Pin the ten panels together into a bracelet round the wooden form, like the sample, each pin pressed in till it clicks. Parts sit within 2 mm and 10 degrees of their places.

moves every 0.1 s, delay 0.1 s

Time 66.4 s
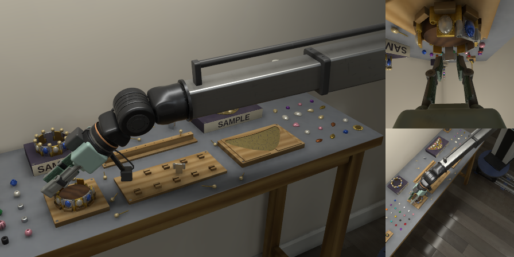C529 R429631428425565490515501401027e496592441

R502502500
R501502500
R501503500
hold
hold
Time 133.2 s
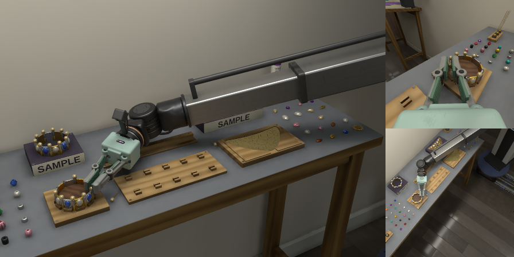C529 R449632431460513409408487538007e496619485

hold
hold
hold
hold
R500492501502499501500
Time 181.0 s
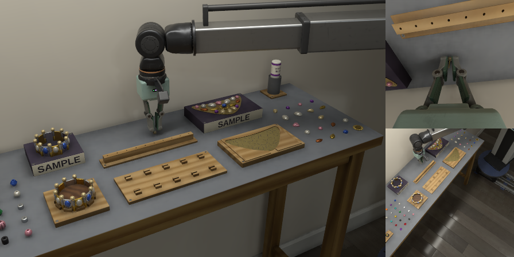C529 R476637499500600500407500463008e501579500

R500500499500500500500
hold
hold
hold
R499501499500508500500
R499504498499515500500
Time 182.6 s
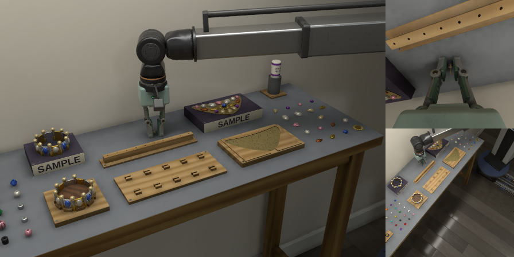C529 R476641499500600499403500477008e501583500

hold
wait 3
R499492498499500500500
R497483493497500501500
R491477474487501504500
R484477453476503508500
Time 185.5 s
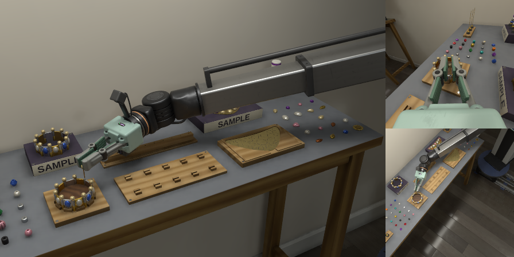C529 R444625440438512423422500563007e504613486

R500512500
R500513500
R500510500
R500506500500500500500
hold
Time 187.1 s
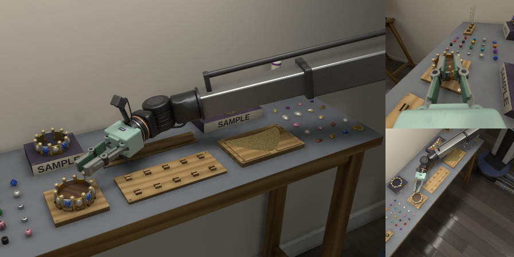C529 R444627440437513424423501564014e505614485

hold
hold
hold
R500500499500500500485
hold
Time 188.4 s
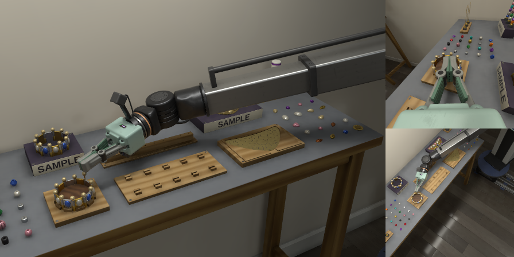C529 R444626439433517428427500568000e507612483

R500510500
R500512500
R500514500
R499517500
R499516500
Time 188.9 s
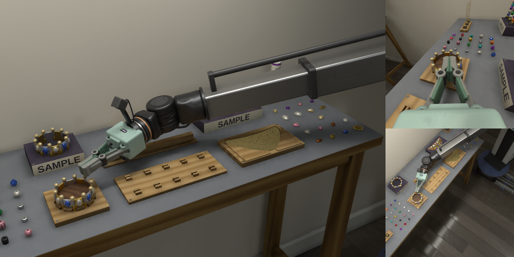C529 R444630439433516428427500568000e506615483

hold
hold
hold
R500504500
R500495500
R503479500
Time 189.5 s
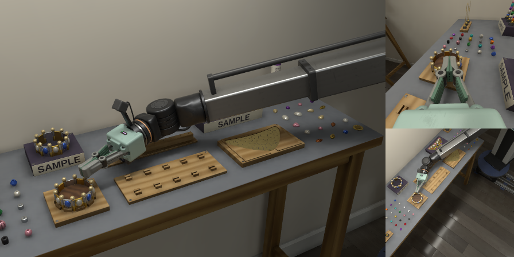C529 R444630440433515428427500568000e507615483

R507462502
R516450504
R525450506501500500540
R534454508500500500540
R540460510500500500540
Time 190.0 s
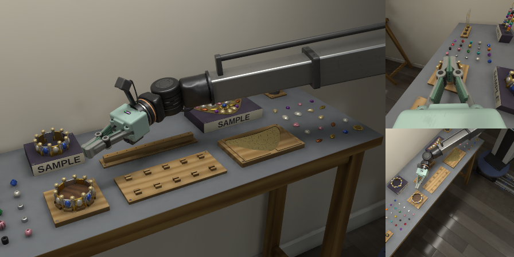C529 R450614441433517428427500568006e514599485

R538469510500500500540
R532478508500500500521
R520487505
hold
R503498501
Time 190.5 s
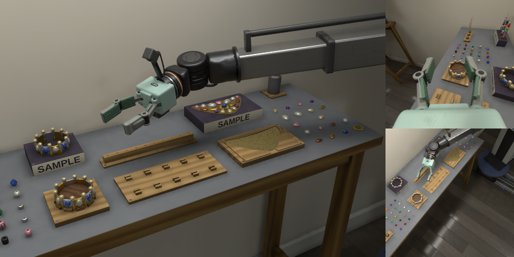C529 R463603444433517428427500568060e526590488

hold
hold
hold
hold
hold
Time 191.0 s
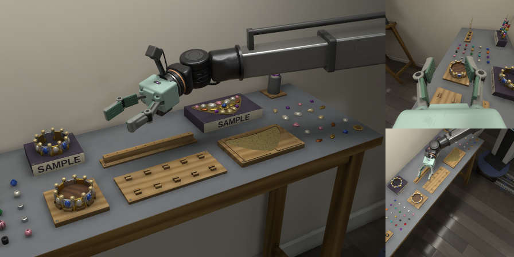C529 R464603444433517428427500568060e526590488

hold
hold
hold
hold
hold
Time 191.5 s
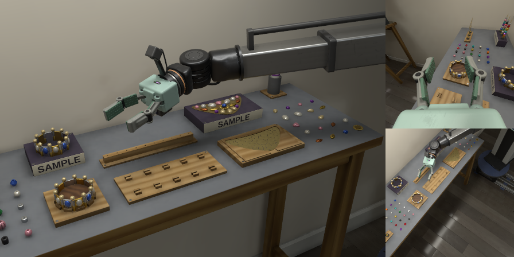C529 R464603444433517428427500568060e526590488

done
